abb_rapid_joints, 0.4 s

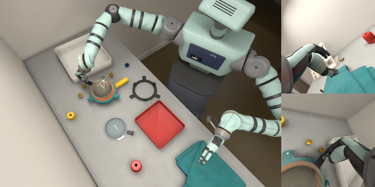R joints 91 93 -95 87 106 -88 124, 504 -538 105, -4 22 -97, 16 -96 -22, 0, tips 13 33 104, 18 45 105, 2 45 104. L joints 50 66 -41 129 34 -79 94, 564 199 168, 55 -5 -83, -83 8 -55, 50, tips 13 -8 104, 18 -70 106, 3 -71 105. Torso joints 196. Base. Camera 820 26 979, -41 -24 -88, -52 85 1
T_ROB_R: MoveAbsJ [90.5,92.6,-95.2,87.2,105.9,-87.7,124.2], vmax, fine, tool0;
T_ROB_R: g_MoveTo 0.0;
T_ROB_R: Set_thumb [13.4,33.3,104.0];
T_ROB_R: Set_index [17.6,44.5,105.0];
T_ROB_R: Set_middle [1.8,44.8,103.7];
T_ROB_L: MoveAbsJ [50.4,65.9,-40.7,128.5,34.4,-78.9,93.7], vmax, fine, tool0;
T_ROB_L: g_MoveTo 50.3;
T_ROB_L: Set_thumb [12.9,-7.6,104.3];
T_ROB_L: Set_index [17.9,-70.4,105.5];
T_ROB_L: Set_middle [3.4,-70.7,104.8];
Set_torso [196.2];
Set_base [0.0,0.0,0.0];

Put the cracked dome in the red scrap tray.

T_ROB_R: MoveAbsJ [92.7,93.7,-93.9,86.9,108.8,-91.6,123.6], vmax, fine, tool0;
T_ROB_R: Set_thumb [20.2,73.5,75.3];
T_ROB_R: Set_index [15.0,17.1,87.2];
T_ROB_R: Set_middle [4.3,32.8,96.5];
T_ROB_L: g_MoveTo 50.4;
T_ROB_L: Set_thumb [12.6,-7.0,105.0];
T_ROB_L: Set_index [17.9,-70.1,105.5];
Set_base [0.1,0.0,0.0];
